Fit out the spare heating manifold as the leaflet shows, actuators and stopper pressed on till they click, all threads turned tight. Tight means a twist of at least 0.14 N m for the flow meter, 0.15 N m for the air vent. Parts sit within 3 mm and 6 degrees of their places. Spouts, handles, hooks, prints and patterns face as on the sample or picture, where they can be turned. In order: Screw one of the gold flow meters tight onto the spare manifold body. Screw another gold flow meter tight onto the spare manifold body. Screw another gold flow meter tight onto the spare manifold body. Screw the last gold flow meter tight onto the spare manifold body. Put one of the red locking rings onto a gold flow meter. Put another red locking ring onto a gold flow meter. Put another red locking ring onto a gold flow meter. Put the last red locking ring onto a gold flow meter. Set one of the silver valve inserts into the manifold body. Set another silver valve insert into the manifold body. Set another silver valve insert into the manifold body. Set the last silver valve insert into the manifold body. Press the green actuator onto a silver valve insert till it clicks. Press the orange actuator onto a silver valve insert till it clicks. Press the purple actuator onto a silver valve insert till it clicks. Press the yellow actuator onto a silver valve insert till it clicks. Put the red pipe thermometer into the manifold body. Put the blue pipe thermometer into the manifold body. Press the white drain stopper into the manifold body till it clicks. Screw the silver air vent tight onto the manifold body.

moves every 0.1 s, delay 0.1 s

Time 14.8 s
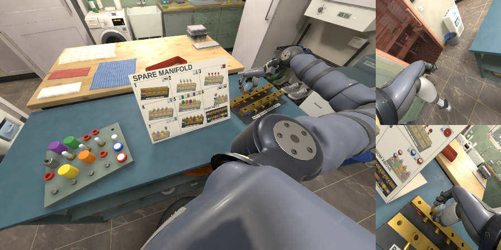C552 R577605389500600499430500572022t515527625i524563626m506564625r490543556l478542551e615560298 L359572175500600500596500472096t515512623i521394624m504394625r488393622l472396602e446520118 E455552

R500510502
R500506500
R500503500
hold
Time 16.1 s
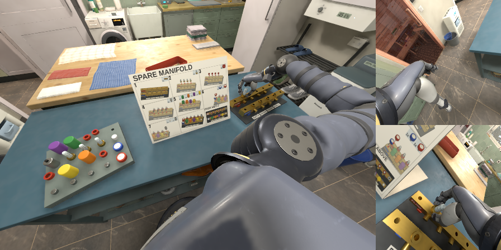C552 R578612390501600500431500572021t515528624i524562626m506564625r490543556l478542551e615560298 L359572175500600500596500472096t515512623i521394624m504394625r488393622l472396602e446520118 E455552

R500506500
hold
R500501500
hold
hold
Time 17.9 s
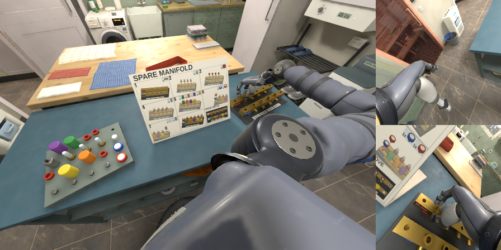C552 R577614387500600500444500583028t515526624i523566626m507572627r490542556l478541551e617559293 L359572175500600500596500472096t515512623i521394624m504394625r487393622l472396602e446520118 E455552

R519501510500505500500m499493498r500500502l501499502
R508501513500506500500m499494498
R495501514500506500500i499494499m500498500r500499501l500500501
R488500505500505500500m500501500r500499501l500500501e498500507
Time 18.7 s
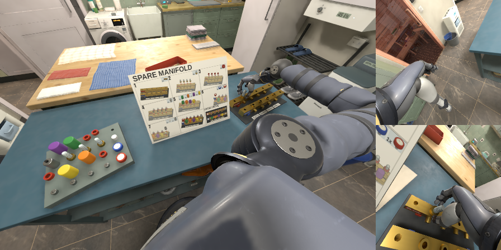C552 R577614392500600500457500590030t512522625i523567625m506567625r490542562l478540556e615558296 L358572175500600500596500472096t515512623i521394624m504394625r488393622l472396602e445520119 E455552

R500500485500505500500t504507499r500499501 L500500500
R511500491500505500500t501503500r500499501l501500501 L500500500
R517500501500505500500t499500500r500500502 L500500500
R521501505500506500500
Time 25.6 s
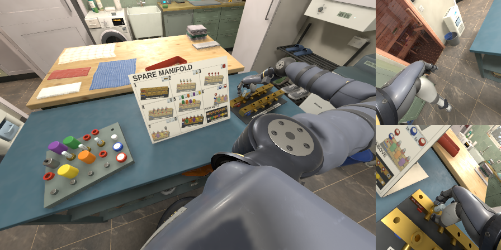C552 R579615390500600500432500573023t516527624i524564625m506564625r490541566l478539559e615555299 L359572175500600500596500473096t515512623i521394624m504394625r488393622l472396602e446520118 E455552

R500500499500529500500t501516495i499493498r500500497l501501497
R500500500500533500500t503517494i498492497m500491496r500500497
R500500500500531500500t504516495l500500498e500483498
R500500500500525500500t505517495r500500497l500500498
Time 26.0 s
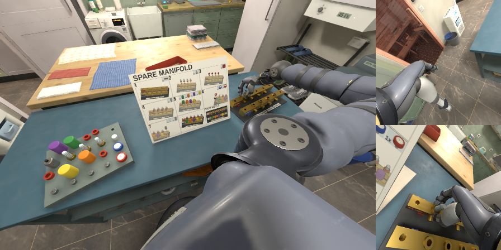C552 R579615390500600500468500595021t513529624i524564625m507565625r491541562l479540556e616547296 L359572175500600500596500473096t515512623i521394624m504394625r487393622l472396602e446520118 E455552

R501500500500519500500t506519494i499491497m499489495l500500498
R501500500500514500500t507522493i499490497m499488495r499500497l500501498
R501499500500509500500t508523492i498490497m499487495l500501498
Rr500501498l500501498
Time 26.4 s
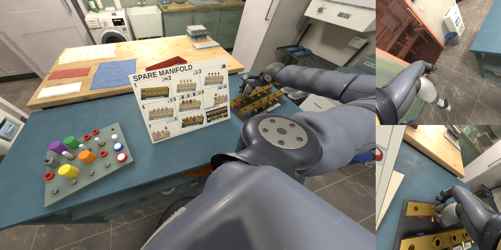C552 R579615390500600500492500600020t512529624i525563625m507565625r490541559l479541553e616545297 L359572175500600500596500473096t515512623i521394624m504394625r487393622l472396602e446520118 E455552

R501499500500502500500t509523492r500501498
hold
hold
R501500500500503500500t510525491i498488496m499486494r500502499l500501499
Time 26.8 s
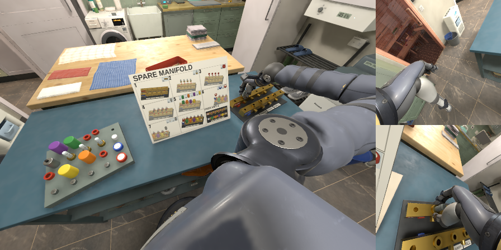C552 R579615390500600500495500600020t512529623i524564625m507565625r490541557l478541551e616546297 L359572175500600500596500473096t515512623i521394624m504394625r487393622l472396602e446520118 E455552

R501500500500507500500t511527490m499485494
R501499500500509500500
R501500500500509500500t512527490i497488496
R501500500500506500500
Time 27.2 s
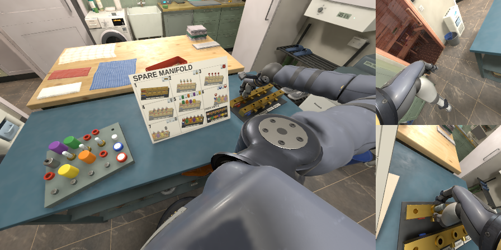C552 R579615390500600500502500600020t512529623i525563625m507565625r490543556l478542551e616546297 L359572175500600500596500473096t515512623i521394624m504394625r487393622l472396602e446520118 E455552

hold
Rt514527489m498485493
hold
R501500500500502500500
R501499500500506500500t515527489i497487495
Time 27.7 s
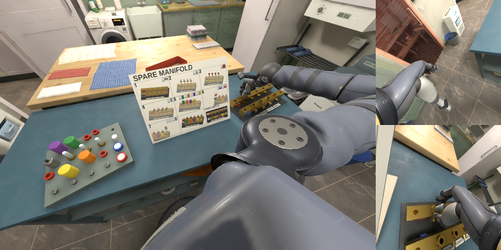C552 R579615390500600500506500600019t511530623i525563625m506565625r490543556l478542551e616546297 L359572175500600500596500473096t515512623i521394624m504394625r487393622l472396602e446520118 E455552

R501499500500510500500t512521493i497490497m500489496
Rt505507499i499497499m500496499
Rt501499500i500501500m500501500
R501500500500502500500t501498500i500502500m500502500
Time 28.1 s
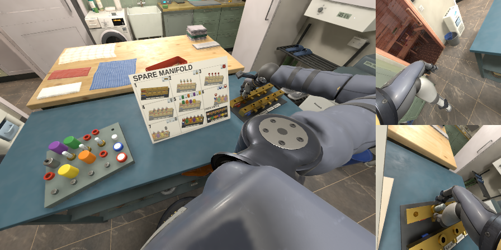C552 R579615390500600501514499599021t510529624i525563625m506566625r490543556l478542551e615546298 L359572175500600500596500473096t515512623i521394624m504394625r488393622l472396602e446520118 E455552

Rt501497500i500503500m500503500
Rt501496500i500504500m500504500
Rt503493500i499508500m500505500r500498504l500498504
Rt503494501i499506500m500504500r500499504l500499503
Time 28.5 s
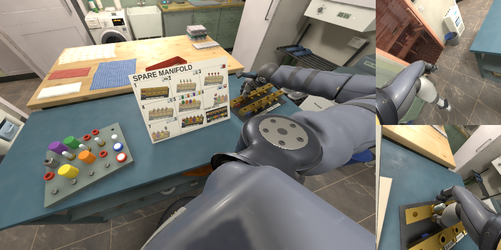C552 R579615390500600501516499599029t511525624i525568625m506570625r490543556l478542551e615546298 L359572175500600500596500473096t515512623i521394624m504394625r487393622l472396602e446520118 E455552

Rt503497501r500498507l501498505
Ri499501500r500499504l501499502
R500500500500499500500r500500503l500500502
R500499500499495500500t501500500r500500502l500500502
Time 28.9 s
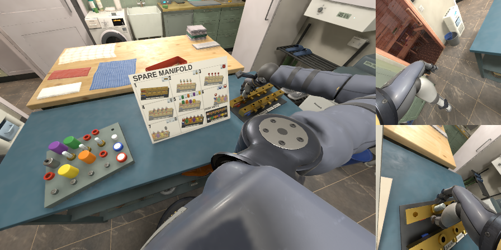C552 R579615390500600501516499599038t514520624i524573625m506573625r490541563l479540556e615546298 L359572175500600500596500473096t515512623i521394624m504394625r488393622l472396602e446520118 E455552

R500499500499490500500m500501500
R500500499500481500500r500500502l500500502e500487496
R500500499500474500500r500500502l500500502e498476498
R500499500500472500500
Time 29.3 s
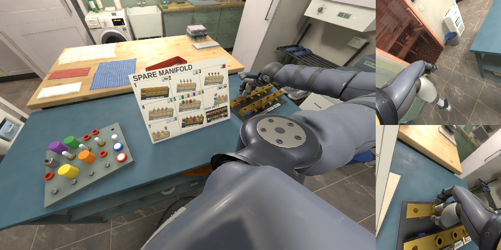C552 R579615390500600500500500600038t515520624i524573625m506573625r490541565l478540558e615544297 L359572175500600500596500473096t515512623i521394624m504394625r487393622l472396602e446520118 E455552

R501499501500471500500
R501500501500470500500l501499501
R501500500500470500500
R500500500500470501500
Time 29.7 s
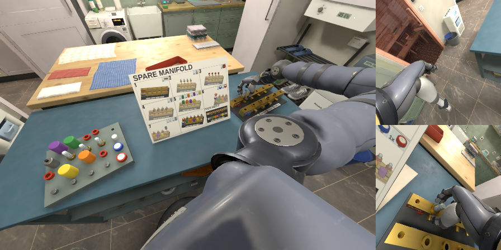C552 R579614390501600499453501588038t515520624i524573625m506574625r490541566l479539560e615541298 L359572175500600500596500473096t515512623i521394624m504394625r487393622l472396602e446520118 E455552

R499496500501476501500
R498490500501488500500
R499481498500496500500
R498470496
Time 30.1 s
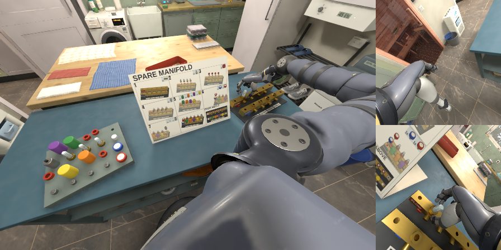C552 R579612390500600500431500573038t515520624i524573625m506574625r490541566l479539560e615549299 L359572175500600500596500473096t515512623i521394624m504394625r488393622l472396602e446520118 E455552

R494463491500496500500
R487460481500491499500
R481461472500487500500
R477465465499484500500
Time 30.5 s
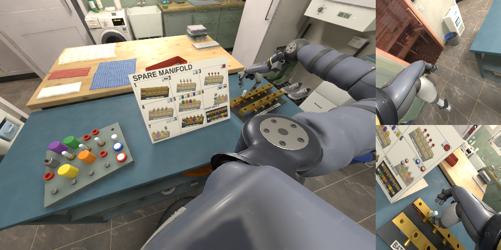C552 R575595384500600501425500566038t515520624i524573625m506574625r490541566l479539560e616546296 L359572175500600500596500473096t515512623i521394624m504394625r488393622l472396602e446520118 E455552

R472471463499483500500
R466476464500483500500
R460481467500483500500
R455485471499484501500
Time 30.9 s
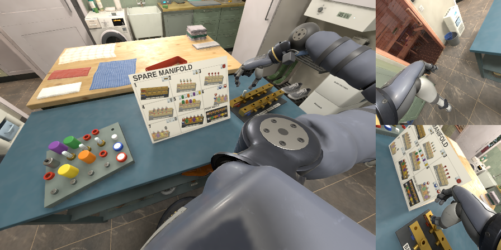C552 R562583369501600501411500545038t515520624i524573625m506574625r490541566l479539560e617544290 L359572175500600500596500473096t515512623i521394624m504394625r488393622l472396602e446520119 E455552

R451489476499486501500
R449492480499488500500
R448494482499489500500
R447495484499489501500e490502533
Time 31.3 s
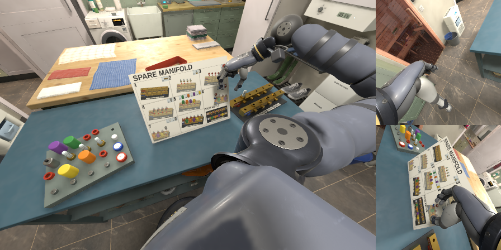C552 R541579359501600500403501526038t515520624i524573625m506574625r490541566l479539560e616543295 L359572175500600500596500473096t515512623i521394624m504394625r487393622l472396602e446520118 E455552

R447495485500490501500e486505538
R447496486500492500500
R446497485500493500500
R446498485500494501500
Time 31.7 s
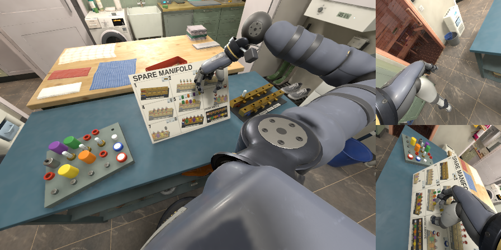C552 R517577352501600500401501512038t515520624i524573625m506574625r490541566l479539560e610545311 L359572175500600500596500473096t515512623i521394624m504394625r487393622l472396602e446520118 E455552

R447498485500495501500
R447499484500496501500
R448500482500499500500
R449501480500502500500
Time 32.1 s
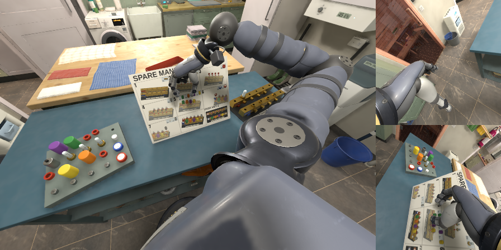C552 R494576345500600500400500506038t515520624i524573625m506574625r490541566l479539560e596548331 L359572175500600500596500473096t515512623i521394624m504394625r488393622l472396602e446520118 E455552

R449501478500505501500
R450503475500510501500
R454504476500514500500e444507529
R460505479500517500500e445502522
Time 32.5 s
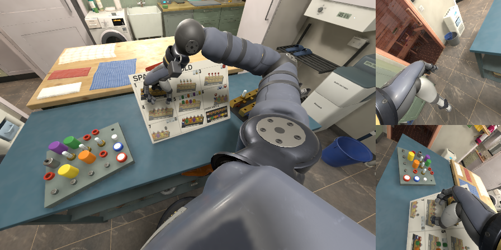C552 R473577335500600500401500516038t515520624i524573625m506574625r490541566l479539560e574554348 L359572175500600500596500473096t515512623i521394624m504394625r488393622l472396602e446520118 E455552

R466506482500519501500e449502516
R469508485500520501500e450502512
R466511488500519500500
R457515489500517500500
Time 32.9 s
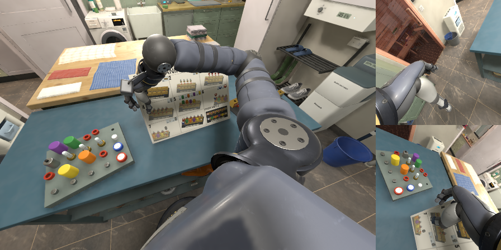C552 R457581328500600500410500543038t515520624i524573625m506574625r490541566l479539560e551555356 L359572175500600500596500473096t515512623i521394624m504394625r488393622l472396602e446520118 E455552

R451519489500515500500e436503500
R449521489500513500500e439502495
R450520490501512500500e443505491
R451521491500511500500e444508485
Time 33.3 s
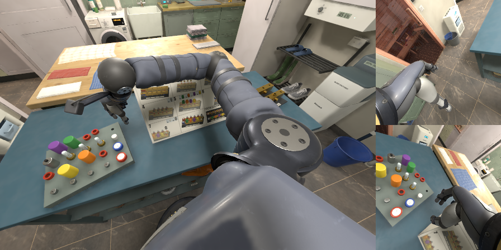C552 R437588323500600500421500561038t515520624i524573625m506574625r490541566l479539560e524556356 L359572175500600500596500473096t515512623i521394624m504394625r488393622l472396602e446520118 E455552

R452522492500511501500e450509483
R454522492500510501500
R459521493500509501500
R466520494500507500500
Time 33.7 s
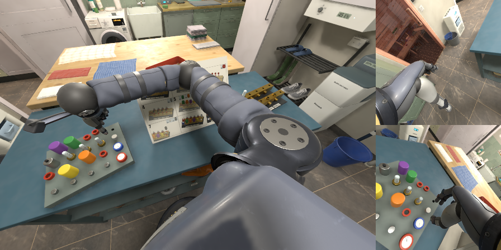C552 R416598320500600500431500573038t515520624i524573625m506574625r490541566l479539560e501560349 L359572175500600500596500473096t515512623i521394624m504394625r487393622l472396602e446520118 E455552

R473518496500505500500
R481516497500504501500
R488514498
R495512499500501500500
